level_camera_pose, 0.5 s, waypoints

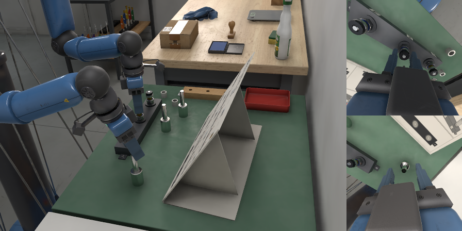R -142 543 703, 26 95 15, 49 0 -87, 56. L -157 583 979, 0 100 0, -15 0 99, 34. Base. Camera 669, -4 54 84, 100 7 0
R464636426526595515549500413056 L461646495500600500485500599034 B500500500

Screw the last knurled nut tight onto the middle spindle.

L461645495500600500433500575040
